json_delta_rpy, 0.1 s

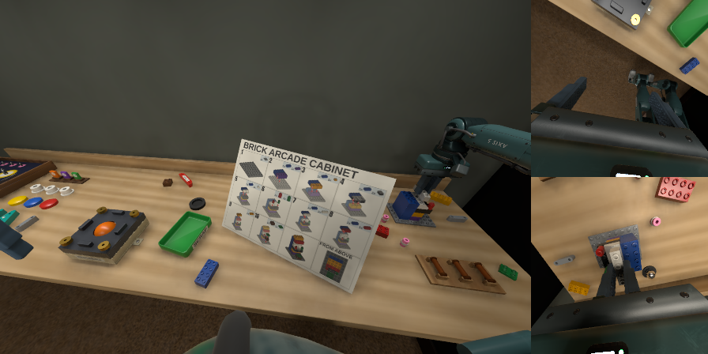R 492 -587 967, 0 0 -100, 29 96 0, 14. L 321 399 1102, 1 -1 -100, 0 -100 1, 110. Base. Camera 116 -12 1355, 80 -11 -59, -14 -99 0

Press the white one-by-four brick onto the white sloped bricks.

{"right": {"position": {"x": 0.2, "y": 0.6, "z": -2.0}, "rotation": {"roll": 0.0, "pitch": 0.0, "yaw": 0.2}, "grip": 0.07}}
